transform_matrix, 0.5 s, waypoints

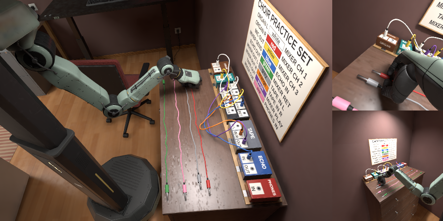R 496 -443 -1, 24 9 -97, 40 -92 2, 5, tips 22 39 129, 24 73 131, 8 52 90, -13 48 80. Base. Camera -319 -712 797, 57 32 -76, 36 -92 -12
matrix: 0.882 0.403 0.244 0.496 0.393 -0.915 0.090 -0.443 0.260 0.016 -0.966 -0.001; gripper: 0.005; thumb: 0.022 0.039 0.129; index: 0.024 0.073 0.131; middle: 0.008 0.052 0.090; ring: -0.013 0.048 0.080
base: 0.000 0.000 0.000

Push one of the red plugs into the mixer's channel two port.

matrix: 0.882 0.403 0.244 0.496 0.393 -0.915 0.090 -0.443 0.260 0.017 -0.966 -0.001; gripper: 0.000; thumb: 0.022 0.045 0.129; index: 0.024 0.068 0.131; middle: 0.007 0.052 0.090
